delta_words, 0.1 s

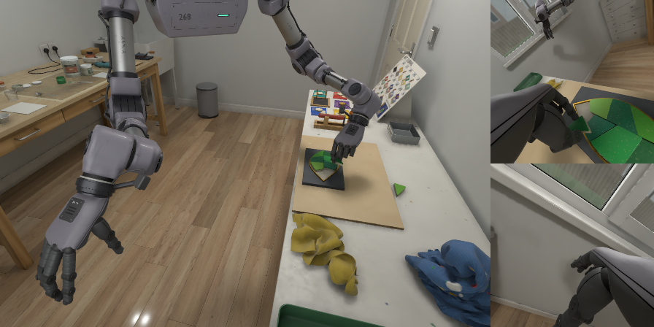R -267 447 327, 5 99 -13, -42 -10 -90, 96, tips 15 -12 123, 26 105 124, 5 106 125, -16 106 122, -40 102 103. L 347 547 876, -2 100 -3, 67 4 74, 6, tips 14 -32 124, 22 -62 125, 5 -45 64, -12 -42 57, -28 -39 52. Base. Camera 620, 1 55 84, 100 -2 0

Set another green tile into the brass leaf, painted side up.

R near 1 tipaway 0 L left 29 near 17 cw 17 close 6t502493498i499507498m500500500r500500500l500501501 B500500500
